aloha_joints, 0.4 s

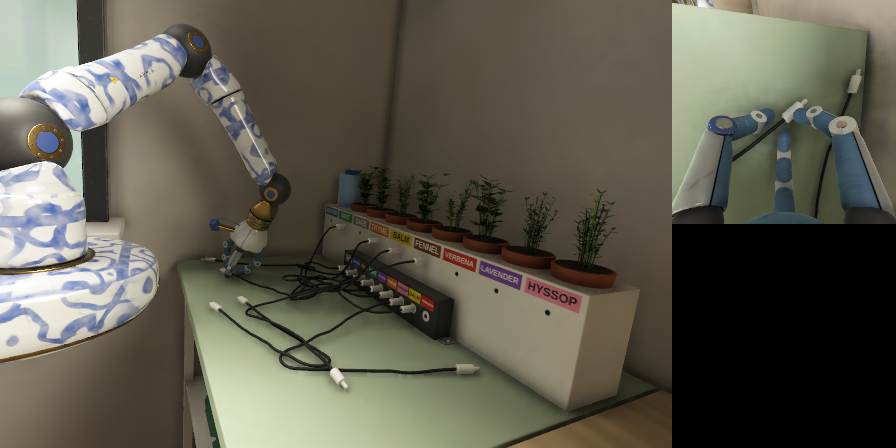R joints -41 50 -23 106 -116 -54 94, 407 281 20, -27 42 -87, 56 80 21, 25, tips 0 -21 147, 18 11 147, -18 10 146. Torso joints 510. Base. Camera 214 -677 321, 44 88 -17, 90 -43 8
[-0.714, 0.877, -0.400, 1.849, -2.020, -0.949, 1.648, 0.18, 0.000, -0.021, 0.147, 0.018, 0.011, 0.147, -0.018, 0.010, 0.146, 0.510, 0.000, 0.000, 0.000]

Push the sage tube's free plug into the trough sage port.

[-0.713, 0.879, -0.399, 1.848, -2.019, -0.949, 1.647, 0.08, 0.000, 0.003, 0.143, 0.031, 0.018, 0.147, -0.001, 0.001, 0.143, 0.510, 0.000, 0.000, 0.000]
